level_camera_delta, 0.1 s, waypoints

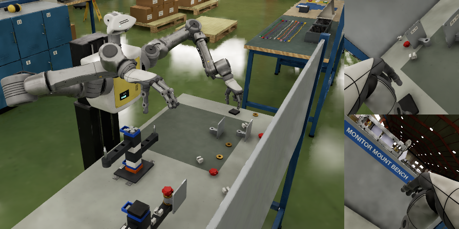R -34 504 936, 35 89 -28, 77 -45 -46, 104, tips 9 -10 133, 25 112 135, 6 113 135, -11 113 131. L 361 878 1659, 0 100 -2, -69 1 72, 40, tips 12 -12 134, 16 -90 136, 7 -47 80, -11 -43 71. Base. Camera 940, 1 50 87, 100 -1 0

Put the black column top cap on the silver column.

R499501499t500500500i500500500m500500500r500500500 L513507510501493499499t500500500i500500500m500500500r500501499 B500500500
